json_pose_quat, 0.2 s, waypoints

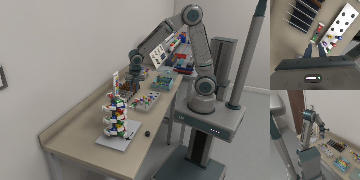R 248 -367 937, -14 -14 -98, -77 64 2, 22. Base. Camera 1112 292 1491, -71 -54 -46, -61 79 2
{"arm": {"position": [0.248, -0.367, 0.937], "rotation": [0.093, 0.424, -0.900, 0.032], "gripper": 0.022}, "base": [0.000, 0.000, 0.000]}

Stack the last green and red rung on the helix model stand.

{"arm": {"position": [0.243, -0.379, 0.884], "rotation": [0.088, 0.204, -0.975, 0.018]}, "base": [0.000, 0.000, 0.001]}
